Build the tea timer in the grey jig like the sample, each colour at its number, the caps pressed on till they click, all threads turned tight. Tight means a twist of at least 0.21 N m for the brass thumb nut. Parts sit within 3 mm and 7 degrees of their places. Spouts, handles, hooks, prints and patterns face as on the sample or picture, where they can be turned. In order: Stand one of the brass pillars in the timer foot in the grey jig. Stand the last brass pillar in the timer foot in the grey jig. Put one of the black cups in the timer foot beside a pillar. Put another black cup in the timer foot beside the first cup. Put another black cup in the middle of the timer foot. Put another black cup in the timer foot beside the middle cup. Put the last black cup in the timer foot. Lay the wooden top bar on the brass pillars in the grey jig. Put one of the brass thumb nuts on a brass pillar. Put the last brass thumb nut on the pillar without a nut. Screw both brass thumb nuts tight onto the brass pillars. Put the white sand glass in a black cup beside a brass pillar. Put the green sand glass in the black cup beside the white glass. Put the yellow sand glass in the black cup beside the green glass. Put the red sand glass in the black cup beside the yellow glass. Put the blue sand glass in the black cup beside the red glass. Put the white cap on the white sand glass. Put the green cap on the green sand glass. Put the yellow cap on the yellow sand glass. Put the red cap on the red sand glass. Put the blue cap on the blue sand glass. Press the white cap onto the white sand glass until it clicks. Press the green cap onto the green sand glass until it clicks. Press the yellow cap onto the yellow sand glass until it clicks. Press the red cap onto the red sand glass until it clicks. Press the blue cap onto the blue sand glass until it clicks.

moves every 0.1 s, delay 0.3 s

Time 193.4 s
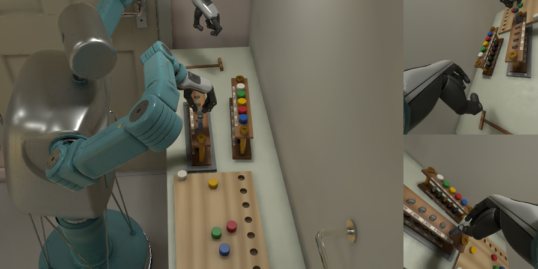C545 R502716492503600501600497506010t515535624i522561625m504559624e477658417 L510712585500600500420500560019t517477606i517429607m506457575e431693622

R500522500
R500517500
R500511500t501504499i500497499m500499500e502502504
R500505500t500501500i500499500m500499500
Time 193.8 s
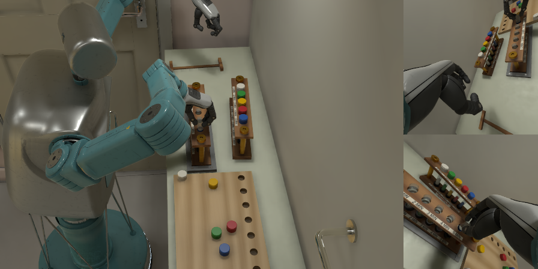C545 R502730492503600501600497506010t515534624i522561625m504559624e482663419 L510712585500600500420500560019t517477606i517429607m506457575e431693622

R500501500t500499500i500501500m500501500
Rt500498500i500502500m500502500
Rt500498500i500502500m500503500
Rt500497500i500503500m500503500
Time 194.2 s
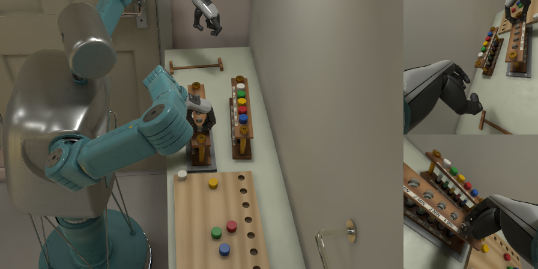C545 R502734492503600501600497506012t515534624i522562625m504559625e483665421 L510712585500600500420500560019t517477606i517429607m506457575e430692622

Rt500497500m500503500
Rt500497500m500503500
hold
Ri499500500m500502501
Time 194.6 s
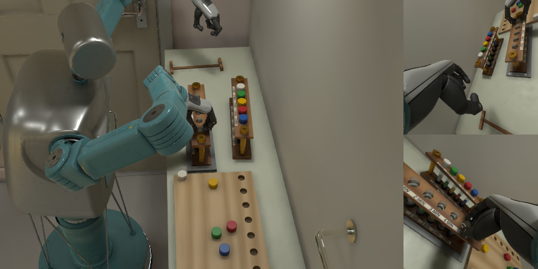C545 R502734492503600501600497506017t515531624i522564625m504562625e483665420 L510712585500600500420500560019t517477606i517429607m506457575e430693622

Rt501499500
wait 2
R499486498500501500500t500494500i500506500m500506500
R498474495500504500500t500492500i500507500m500507500
R495478488500510500500
